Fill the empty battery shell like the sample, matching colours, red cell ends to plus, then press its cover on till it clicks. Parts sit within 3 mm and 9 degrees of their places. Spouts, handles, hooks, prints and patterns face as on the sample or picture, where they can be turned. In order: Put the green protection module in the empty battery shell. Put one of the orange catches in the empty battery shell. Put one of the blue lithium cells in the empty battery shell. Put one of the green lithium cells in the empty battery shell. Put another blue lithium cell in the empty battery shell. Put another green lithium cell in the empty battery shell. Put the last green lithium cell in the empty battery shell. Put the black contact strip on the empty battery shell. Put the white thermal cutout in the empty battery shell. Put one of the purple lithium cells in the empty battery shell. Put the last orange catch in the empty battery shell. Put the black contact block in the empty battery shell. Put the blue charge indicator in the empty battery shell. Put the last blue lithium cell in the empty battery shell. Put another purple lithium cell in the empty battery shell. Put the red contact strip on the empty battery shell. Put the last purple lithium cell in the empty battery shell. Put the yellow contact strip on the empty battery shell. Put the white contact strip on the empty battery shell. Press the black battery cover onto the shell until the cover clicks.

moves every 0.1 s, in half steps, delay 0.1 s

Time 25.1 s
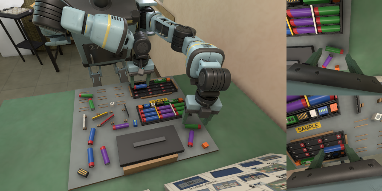C545 R503623391499600500403499476064e431541386 L557624340501600500600499496075e550573417

R500514494499500497500 L501518498
R501516498 L500520500
R500518500500500500500 L500518500
R499518502 L500514500
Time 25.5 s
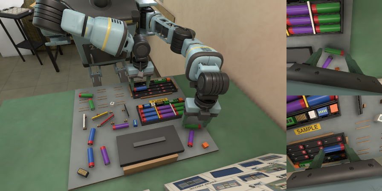C545 R503626390500600499403500476064e431543385 L557628339501600500600499496075e550575416

R500514500 L500510500
R500508500 L500506500
R500506500 L500504500
R500504500
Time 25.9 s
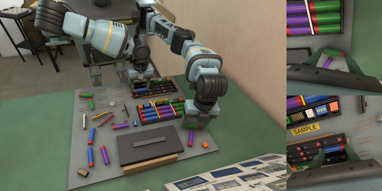C545 R503628390500600499403500476064e432544385 L557630339501600500600499496075e550576416

hold
hold
R500500500500500500505 L500500500500500500487
hold
hold
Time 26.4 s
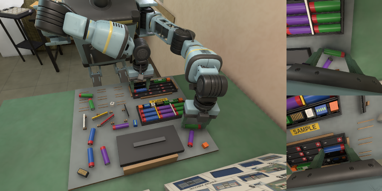C545 R503629390500600499403500476069e432544385 L557630339501600500600499496073e550576416

hold
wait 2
R500494500 L500492500
R499484497500498500500 L500484500
R490468486500492500500 L499466504500504500500
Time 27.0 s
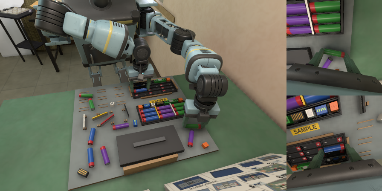C545 R503628390500600499403500475069e432544385 L557629339501600500600499496064e550576416

R479458469500482500500 L497454509500512500500
R460462444500466500500 L491456525500532500500
R443476421500450500500 L487470542500556500500e564486542
R432490404500442500500 L484486558500578500500e576492556
